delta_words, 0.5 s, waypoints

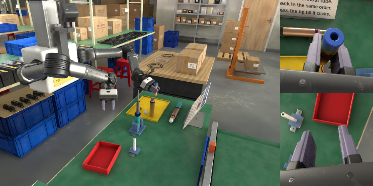R -157 541 916, 6 71 -71, -100 0 -8, 39. L 129 549 1188, 78 42 -46, -51 0 -86, 18. Base. Camera 1496, 1 44 90, 100 -3 0

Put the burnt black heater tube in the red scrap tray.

R right 76 up 22 away 122 tipnear 15 ccw 41 tipright 7 L close 3 B500500500
